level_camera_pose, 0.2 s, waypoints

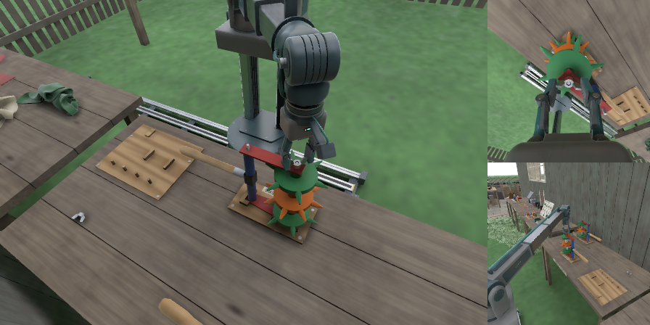R 84 441 376, 0 100 0, -95 0 -30, 42. Base. Camera 1465, -6 76 64, 100 7 0
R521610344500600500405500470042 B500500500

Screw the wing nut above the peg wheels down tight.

R521610344500600500405500470055
